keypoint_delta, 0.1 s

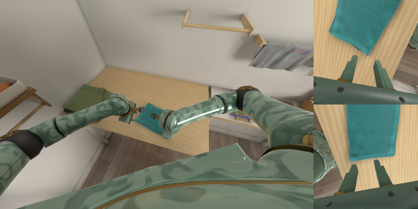R 66 546 233, 6 96 28, 26 -29 92, 37. L -136 548 307, 13 95 27, -24 30 -92, 37. Base. Head -14 54. Camera 1459, 0 81 58, 100 0 0

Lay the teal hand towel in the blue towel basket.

R515493521494500494485504497 L503493500501501494492504497 B500500500
